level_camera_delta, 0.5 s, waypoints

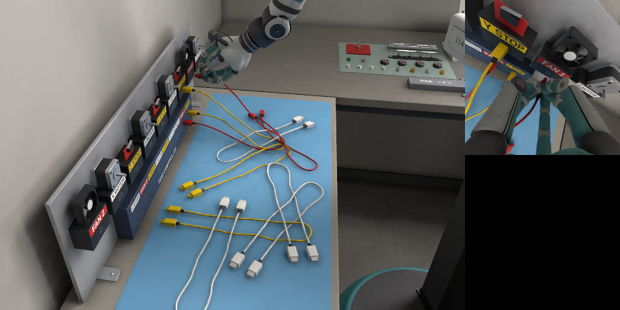R -81 541 1136, -75 64 18, 41 24 88, 5, tips 0 -9 143, 8 -3 142, 5 7 143, -3 13 145, -11 -9 144. Camera 688, -1 59 81, 100 1 0

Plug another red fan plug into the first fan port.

R492499501500500500502t500515490i479507483m486481482r510473479l524515480
